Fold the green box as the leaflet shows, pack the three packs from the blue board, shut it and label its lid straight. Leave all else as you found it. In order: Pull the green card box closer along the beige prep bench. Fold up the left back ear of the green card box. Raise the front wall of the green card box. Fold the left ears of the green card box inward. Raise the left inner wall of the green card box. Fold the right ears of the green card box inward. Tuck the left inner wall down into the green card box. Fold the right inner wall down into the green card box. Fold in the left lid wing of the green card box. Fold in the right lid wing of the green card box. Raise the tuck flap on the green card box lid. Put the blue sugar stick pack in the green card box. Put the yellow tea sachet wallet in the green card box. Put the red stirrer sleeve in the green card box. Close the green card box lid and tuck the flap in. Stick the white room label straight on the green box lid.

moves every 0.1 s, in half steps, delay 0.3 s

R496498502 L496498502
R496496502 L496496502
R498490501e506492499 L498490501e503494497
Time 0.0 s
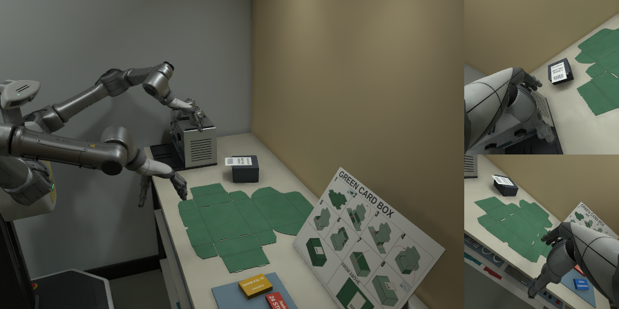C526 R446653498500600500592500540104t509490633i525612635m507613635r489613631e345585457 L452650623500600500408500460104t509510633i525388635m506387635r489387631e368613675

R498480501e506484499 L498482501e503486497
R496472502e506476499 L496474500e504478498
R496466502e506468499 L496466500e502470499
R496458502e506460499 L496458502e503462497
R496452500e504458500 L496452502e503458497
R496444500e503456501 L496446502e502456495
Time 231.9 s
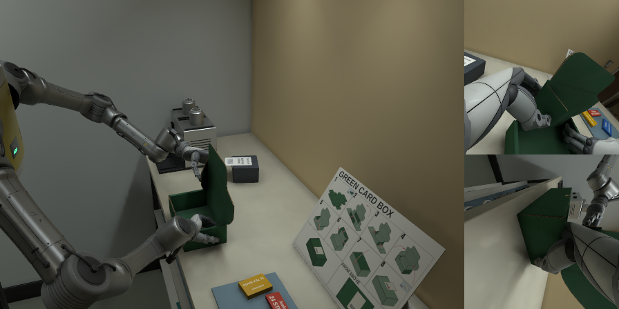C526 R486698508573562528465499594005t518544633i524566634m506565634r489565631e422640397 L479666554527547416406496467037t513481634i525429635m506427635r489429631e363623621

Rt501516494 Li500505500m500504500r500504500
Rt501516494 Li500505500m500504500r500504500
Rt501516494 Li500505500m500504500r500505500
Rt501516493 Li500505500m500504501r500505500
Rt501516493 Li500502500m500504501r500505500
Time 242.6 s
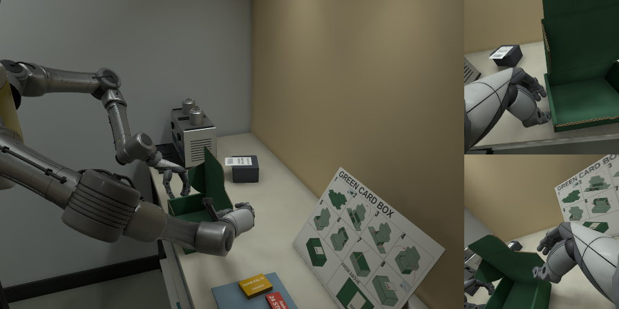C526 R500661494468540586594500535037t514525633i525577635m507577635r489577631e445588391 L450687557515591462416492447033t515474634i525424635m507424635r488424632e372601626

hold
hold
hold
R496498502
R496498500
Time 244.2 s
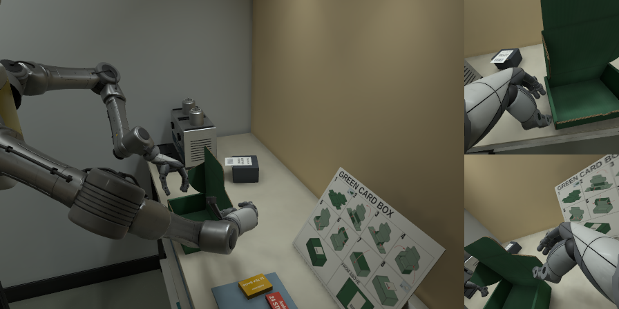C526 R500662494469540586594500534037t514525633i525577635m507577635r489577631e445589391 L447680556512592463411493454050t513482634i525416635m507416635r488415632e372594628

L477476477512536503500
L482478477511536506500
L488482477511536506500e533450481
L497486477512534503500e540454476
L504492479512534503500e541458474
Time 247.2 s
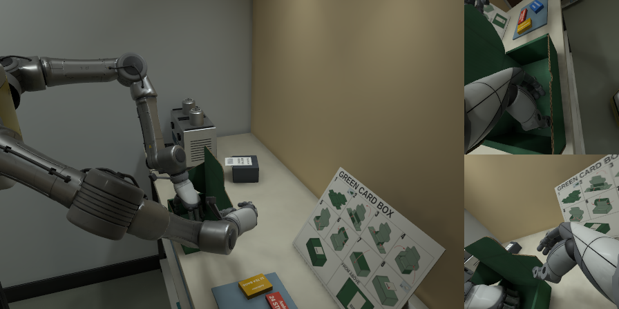C526 R500661494469540586594500534037t514525633i525577635m507577635r489577631e445589391 L457700535483597515427478565047t513483634i525420634m506418634r488415632e410579589

R494506511t500502500i500498500m500497500r500496500 Li500490502m500493502
R490518528500496500500t500503500i500496500m500496500r500495500 Li501489503
R485526546m500495500r500495500 Li501488503m501492503
R480528559t500503500i500496500m500495500r500496500 L491522508i501487502m501492502
R477526558i500496500r500498500 Li501486501m501492502
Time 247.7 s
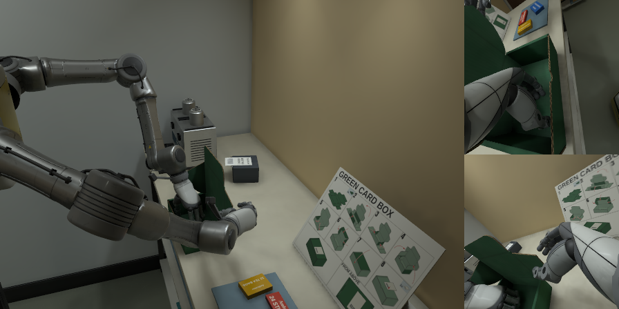C526 R499663496468540586594500535033t515526634i525575635m507575635r489574631e446591393 L457700535484598514427478565048t513483634i524420634m506418634r488415632e410579589

R480522550t500502500 Li500485501m500492502
R487514532t500503500i500498500 Li500485501m500491502
R496506515e506502515 Li500484501
Rt500501500m500499500e507494510 Li500483501
Rt500507498i499496499m500497499
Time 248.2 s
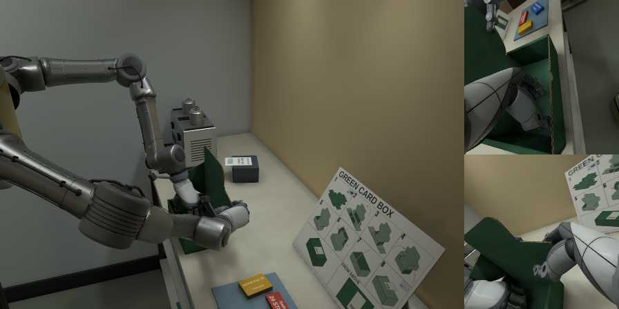C526 R494670509467540585593500536025t515529634i525570635m507570635r489570631e446601398 L457700536484598514427479565049t513483634i525419635m506416635r488415632e410579590

Rt500501500i500500501m500500501 Li500482501m501491502
Rt500504500i500499500m500499500 Li501481500m501491502
Rt500509498i500495499m500497499
R501500502t499497501i500501500m500501500 Li500480500m501491502
R503500501t499495502 Li500480500
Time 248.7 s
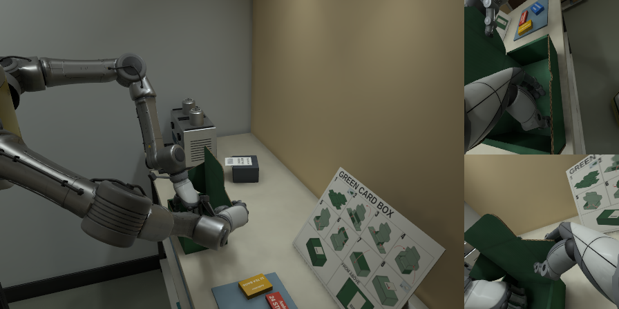C526 R494670509467540585593500536020t516533633i525569635m507569635r489570631e447600399 L457700536484598514427479565050t513483634i525418635m506416635r488415632e410579590

Rt499494502 Li500479500m501491502
hold
Li500478500
Rt501503500i500498500m500498500r500498500 Lm500491502
Rt501506500i500495500m500495500r500495500 Li500478500
Rt501506500m500495500r500495500 Li500477500
Rt501505500i500495500m500495500r500495500
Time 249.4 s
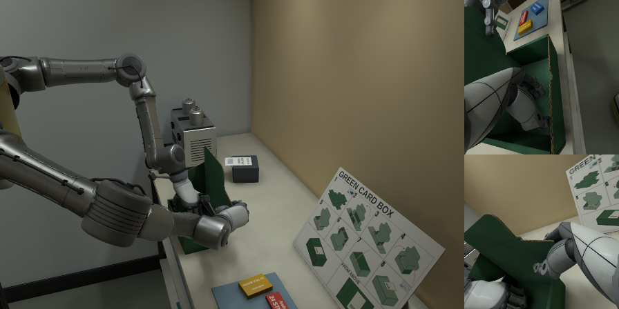C526 R495670509467540585593500536021t516533634i525569635m507569635r489570631e447600399 L457700536484598514427479565051t513483634i525418635m507415635r488415632e410579590

Rt501505500i500495500m500495500r500495500 Li500476499
Rt501504500i500495500m500495500r500495500 Lm501491503
Rt501505500i500495500m500495500r500494500 Li500476499
Rt501504500i500495500m500494500r500494500 Li500475499m501492503
Rt500501499i500499499m500499499r500494500
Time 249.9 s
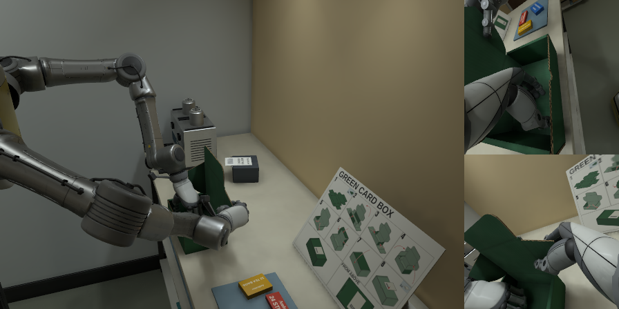C526 R495670509467540585593500536004t517541635i525561636m507561636r489561632e447600399 L456700536484598514427479565051t513483634i525417635m506414635r488415632e410579590

Rt501507497i499497498m500499498r500498499
Rt501513495i499495498m500498498r500497499e497508499 Li501475499
Rt502516495i499494498m500497499r500496498e486532488
Rt501514495r500497499e473554479
Rt501514495m499496498r500496498e470558480
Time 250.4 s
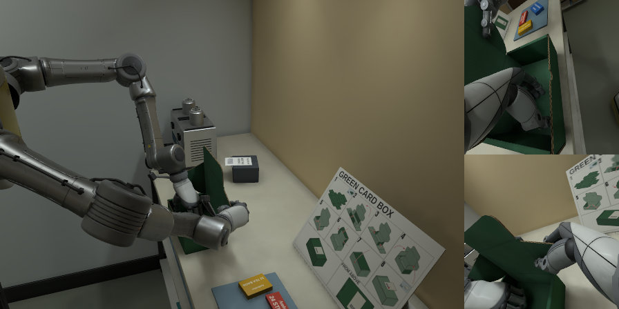C526 R495670509467540585593500536000t517543634i525558635m507559635r489558632e446600399 L457700536484598514427479565052t513483634i525415635m507415635r488415632e410579590

R500500500500500500500t501514495i499494497e473552488 Lm500492502
Rt501513495e477544492
Rt501514495m500497499e483534496
Rt501514495e485532500
Rt501513495e486532502
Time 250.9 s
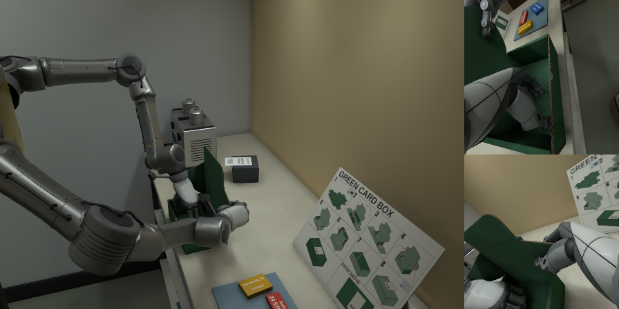C526 R495670509467541585593500537000t517543634i525558635m506558635r488558632e440613395 L457700536484598514427479565052t513483634i525415635m507415636r488415632e410579590

Rt501513495e486530502 Lm499492502
Rt501513495e486528504
Rt501513495e487528506
Rt501513495e487528506
Rt501513495e485528506
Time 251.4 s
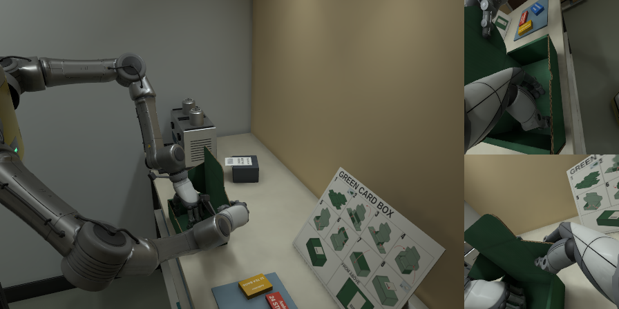C526 R495670509467541585593500536000t517543634i525558635m506558635r488558632e435621394 L457700536484598514427479565052t513483634i524415635m507414636r488415632e410579590

Rt501513495e486528508
R498502501501506502500t501514495i499494498 Li502476498m500493501
R497502499501514502500t500514495
R494500501500522500500t500513495
R494500501500530500500t500513495 Lm499493502
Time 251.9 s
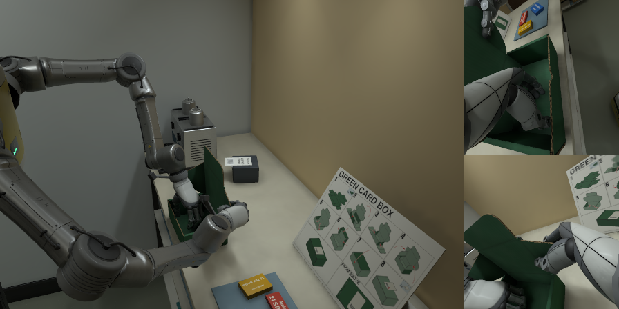C526 R495670509468541586594500535000t517543634i525558635m506558635r488558632e431628395 L457700536484598514427479565052t513483634i524415635m507414635r488415632e410579590

R491500499500536500500t500513495 Li502477499
R489502500501538502500t500513495 Lm499494502
R490502502503540501500t500513495e442566516
R491502504502540499500t500513495i498495498r501493497e444564526
R491500504500538500500t500513495e445564535 Li502478500
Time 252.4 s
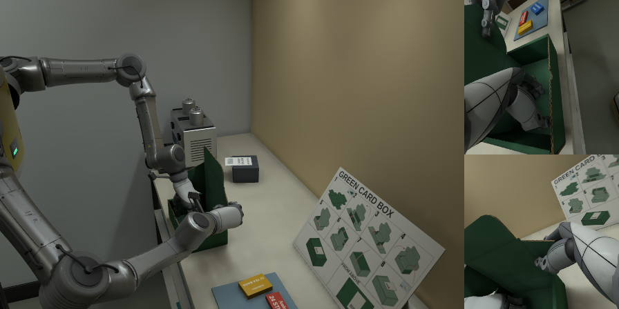C526 R494670509493541591600500508000t517543634i525557635m506559635r488559632e420640392 L457700536484598514427479565053t513483634i525415635m507414635r488415632e410579590

R491500504501538502500t500513496i499496499e447562543
R492502506501540502500t500513496e450558550
R490500507500540500500t500514496e451554558 Lm499495502
R490500507500540500500t500513495m500496498e453550564 Li502478499
R490500507501540502500t500513495r500491496e458544570
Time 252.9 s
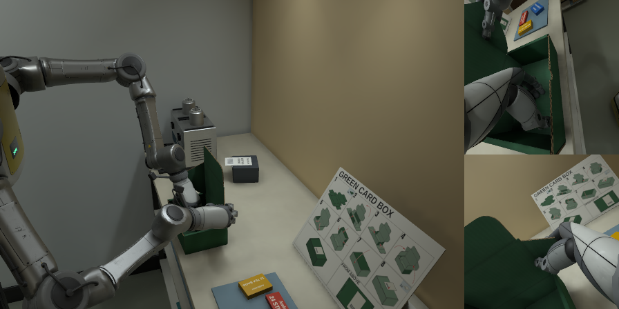C526 R493670509525541588596500473000t517543634i525557635m506559636r489561633e406655401 L457700536484598514427479565053t513483634i525415635m506414635r488415632e410579590

R492502508501540502500t500513495e462538573
R493500509500538500500t500513495e468532577
R493500509500538500500t500513495e471526580 Li503479499m500496502
R491500510501540502500t500513495e476520580
R493502509501540502500t500513496i499494498m499495498e491512576
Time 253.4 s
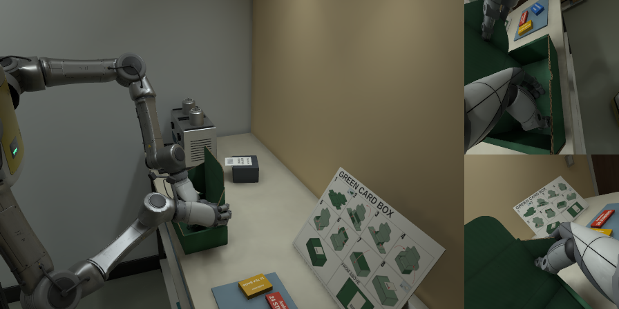C526 R492670509554541574581499441000t517543634i525558635m507559636r489561633e395666418 L457700536484598514427479565053t513483634i525415635m506414635r488415632e410579590

R496500511500538500500t500513496e500504572
R497500508500532500500t500513496e501502563 Lm499496502
R497500508501524502500t500514495m500494497
R498500505501516502500t500514495i499493497r500493497 Li502479500
R500500504t500514495
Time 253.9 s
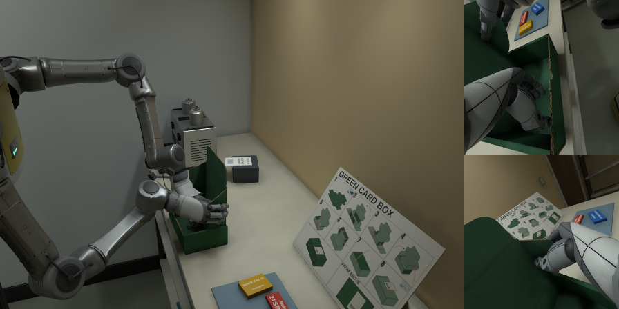C526 R492670510575540553558499418000t517543634i525559636m506559636r489559632e392669435 L457700536484598514427479565052t513483634i525415635m507414635r488415632e410579590

Rt500514495 Lm499497502
Rt500513495
Rt500512496i498493498m500495498r500494497 Lm499497501
R501500502500496500500t500505498i499497499m500498499r500497499 Li502478499
R502500499500488500500t500499500i500500499m499500500r500501500
R504500498501478502500i500501500m500501500
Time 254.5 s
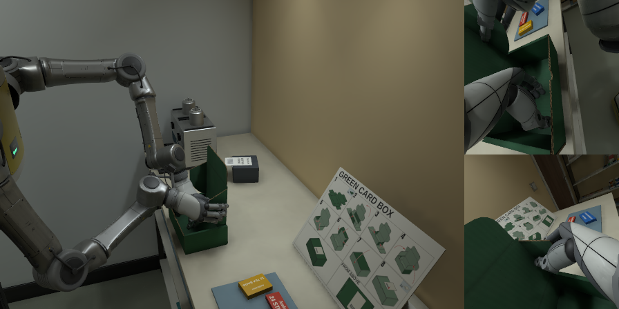C526 R492670510578540547552500415000t517544634i526559636m507559636r489559632e391669439 L457700536484598514427479565052t513483634i525415636m506414636r488415632e410579590

R505502496501470502500t500499500
R505502496500466500500t500498500i500501500m500500499r500500499e516490430 Lm500498501
R505500496500464500500t500497500i500501499m500501499r500501499
R506498493500462500500t499494500i500505499m500505499r500505499 Li502478498
R504498489500462500500t499492500i500509500m500509499r500507499 Lm500498500
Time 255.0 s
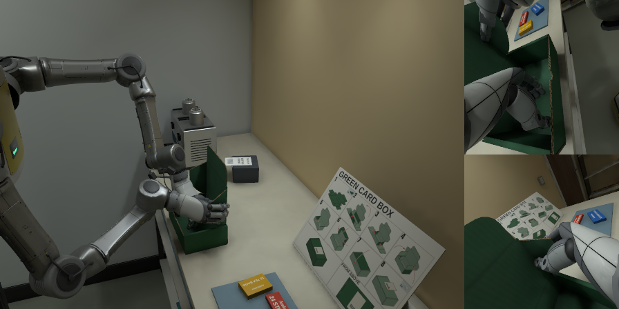C526 R492670510569541560566500425003t517543634i525561636m507561636r489562633e393668428 L457700536484598514427479565052t513483634i525415636m506414636r488415632e410579590

R504496483500464500500t498490500i500510500m500511499r500512499
R504494479501464502500t498489500i500510500m500510500r500511499e532462419 Li501479499
R506494478500462500500t498489500i499510500m500509500r500510500e539454418
R506492478500462500500t498489500i499511500m500509500r500508500e538448422
R503486462500466500500t498489500i500511500m500510500r500509500e533440416 Li501479500m500499502
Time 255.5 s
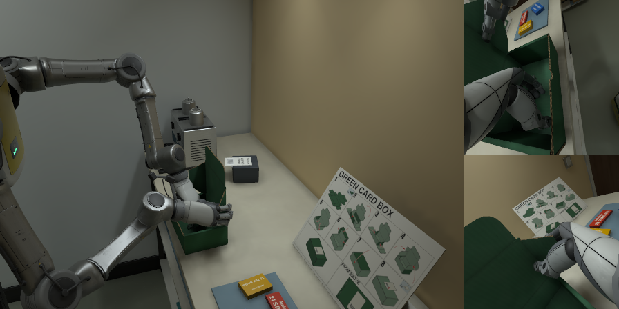C526 R492669508545541580587500451024t515532634i525571635m507572635r489573631e399662408 L457700536484598514427479565053t513483634i525415635m506414635r488415632e410579590

R501474441500470500500t498489500i500510500m500510500r500510500e529430405
R509472429498470501500t498489499i500510500m500510500r500510500e531418404
R525474426496470502500t498489499i500511500m500511500r500510500
R552486445494470501500t498489500i500511500m500511500r500511500 Lm500499501
R578504475491470499500t499492500i500508500m500508500r500508500
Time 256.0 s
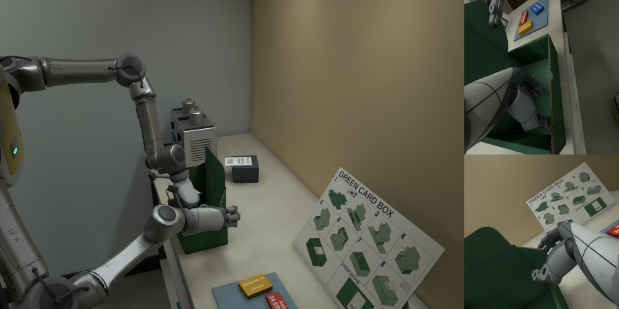C526 R491665498519540590598500480057t513515634i525588635m507588635r489588631e408645385 L457700536484598514427479565052t513483634i525415635m506415635r488415632e410579590

R579510492490474498500
R562506497491480499500 Li501479500
R536502498494488501500t500499500 Lm501499501
hold
hold
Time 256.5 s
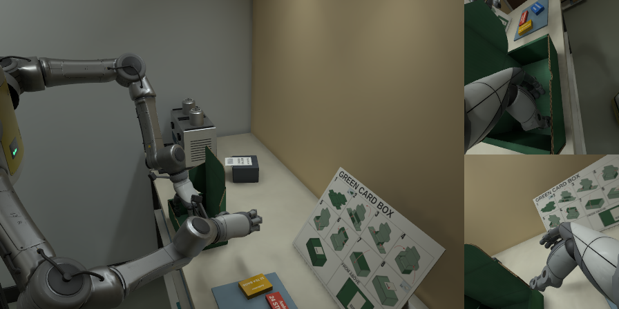C526 R506664489495545589600499506083t511502634i525601635m507600635r489601631e424626382 L457700536484598514427479565052t513483634i525416635m506415635r488415632e410579590

hold
R501502502
hold
hold
R501502502
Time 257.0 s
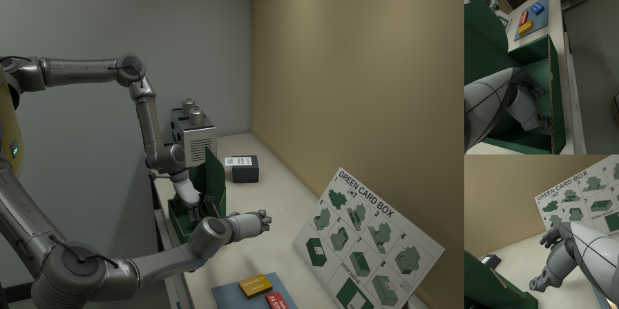C526 R509664489492547588600499509084t510501634i525601635m507600635r489601631e426623383 L457700536484598514427479565052t513483634i525416635m507415635r488415632e410579590

Li501478499
R501502502
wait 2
R489500524t501503500i500497500m500497500r500497500
R478500544501500502500t501506500i500495500m500495500r500495500
R478500549t501506500i500495500m500495500r500494500 Li500478500m500498501
R485500541t501506500i500495500m500495500r500495500
R477502532498496501500t501505500i500495500m500495500r500495500
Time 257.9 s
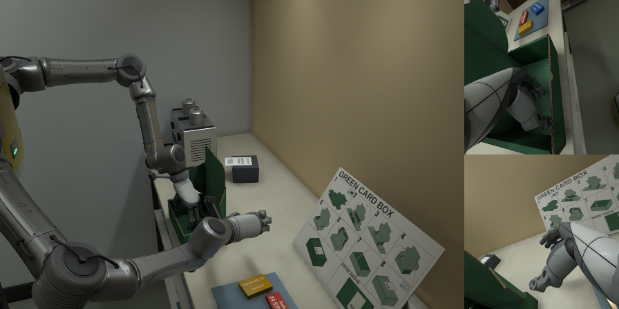C526 R507665492492547588600499509081t511503634i525599635m507599635r489599631e427625385 L457700536484598514427479565052t513483634i525416635m507415635r488415632e410579590

R465500524498492501500t501505500i500495500m500495500r500495500
R461500526500484500500t501505500i500495500m500495500r500495500
R460502533500478500500t501505500i500495500m500495500r500495500 Li501477499
R466500538500478500500t501504500i500495500m500495500r500495500
R472500540500480500500t500503500i500495500m500495500r500495500
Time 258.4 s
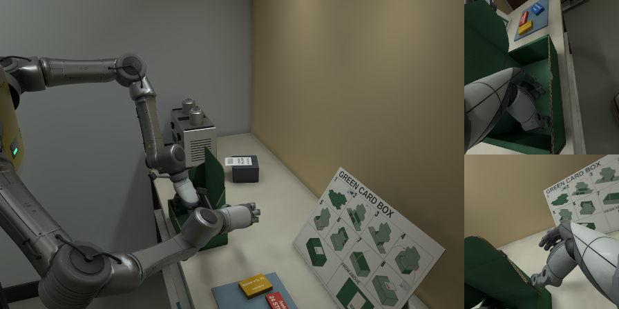C526 R500665501488547587599500513062t512512634i525591635m507591635r489591631e428625386 L457700536484598514427479565052t513483634i525416636m506415636r488415632e410579590

R480500544501484502500t500503500i500495500m500495500r500495500
R489500544501486502500t500502501i500495500m500495500r500495500 Lm501498500
R494502542500488500500t500503501i500495500m500495500r500495500
R499502538498490501500i500495500m500495500r500495500 Li501477498
R500504535t500499500i500495500m500495500r500495500 Lm500499500
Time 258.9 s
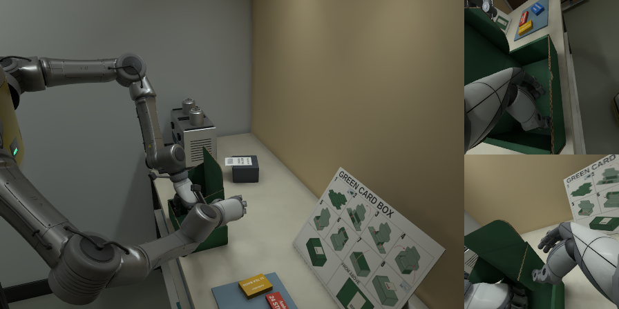C526 R491665510473546584595500531047t514520633i525583635m507583635r489583631e434622392 L457700536484598514427479565052t513483634i525415636m506415636r488415632e410579590

R502506530i500495500m500495500r500495500
R499506518i500495500m500495500r500495500
R499502507i500495500m500495500r500495500
Ri500495500m500495500r500495500 Li501477500
R501500502i500495500m500495500r500495500
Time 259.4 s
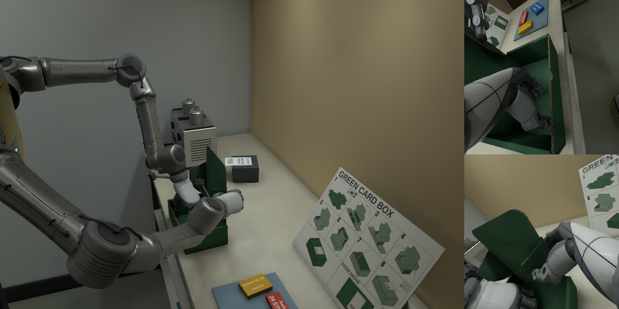C526 R491666519467547582593501537040t513519634i525575635m507574635r489575631e437621398 L457700536484598514427479565052t513483634i525415635m507414635r488415632e410579590

Ri500495500m500495500r500495500 Lm499500501
Ri500495500m500495500r500495500
Ri500495500m500495500r500495500 Li502478499
Ri500495500m500495500r500495500 Lm500500501
Ri500494500m500499500r499495500
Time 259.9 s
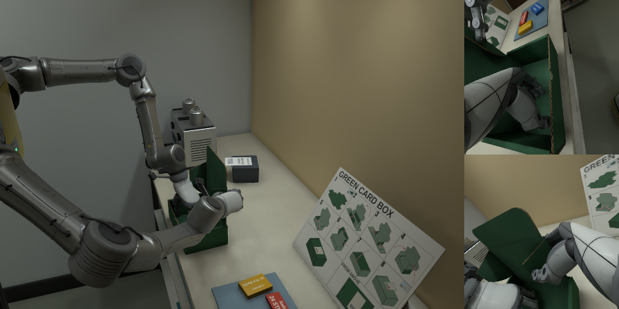C526 R491666519468547582593501536032t513519634i525567635m507566635r489566631e437621398 L457700536484598514427479565052t513483634i525415635m507414635r488415632e410579590

Rt501508499i500498499r499495500 Lm500500501
Rt502517498i499496498m500498499r500499499
Rt502524496i498493497m500495498r500497499 Li501478500
Rt501520496i498491496r500496498
Rt500515496i498487495m499492497r500495498
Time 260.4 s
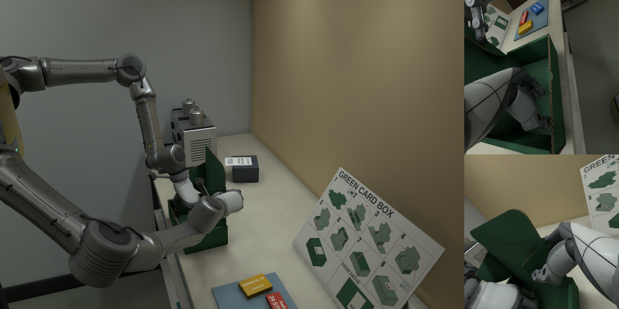C526 R491666519468547582593501536027t514520634i525561635m507563635r488561632e437621398 L457700536484598514427479565052t513483634i525415635m507415635r488415632e410579590

Rt498509497m499493498r501495498
Rt497503500i500493499m500497501r501497499
Rt497505499m500498500
Rt498504499i500496499
R502498495t499502499i499499499m500500499r500499500
